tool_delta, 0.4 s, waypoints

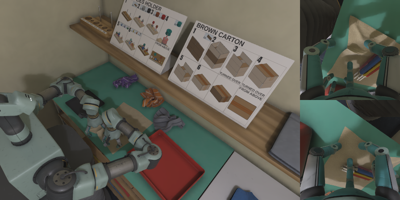R -151 1006 621, 0 100 -1, -70 0 71, 50, tips 0 -33 147, 28 16 147, -29 16 147. L -267 1014 706, 0 100 1, -25 -1 97, 79, tips 0 47 146, 42 -24 147, -41 -24 146. Base. Camera 1043, 4 71 70, 100 -6 0

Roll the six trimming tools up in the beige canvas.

R500500500500500500501t500500500i500500500m500500500 L501500508500500500501t500499500i500500500m500500500 B500500500
